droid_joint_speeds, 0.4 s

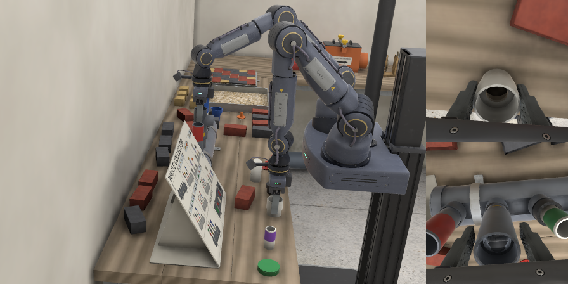R joints -32 55 -15 66 -7 67 25, 561 -7 219, 0 0 -100, 1 -100 0, 59. L joints -6 45 -30 136 -31 -2 16, 288 262 33, 0 0 -100, 0 -100 0, 51. Torso joints 563. Base. Camera 415 1753 859, 5 -92 -38, -100 -7 5

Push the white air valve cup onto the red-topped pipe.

[-0.05, -0.23, 0.00, -0.26, -0.02, 0.49, -0.05, 0.46, -0.21, -0.89, 0.18, 0.02, 0.09, 0.94, -0.05, 0.62, -0.001, 0.000, 0.000, 0.000]
